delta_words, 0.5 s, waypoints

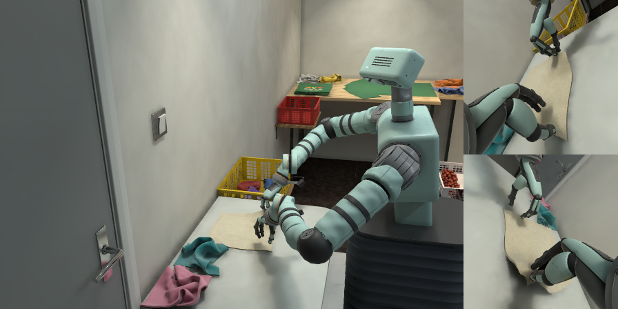R 118 833 1530, -5 100 -3, -86 -6 -52, 1, tips 11 29 105, 19 42 106, 4 43 106. L 91 844 1361, -3 100 5, 58 5 -81, 35, tips 12 -15 104, 19 -63 106, 3 -63 105. Base. Camera 997, -1 36 93, 100 3 0

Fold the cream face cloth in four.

R left 1 down 8 near 11 close 1t504525490i497485493m500491495 L right 1 down 22 ccw 1t501500501i499500500m500500500 B500500500
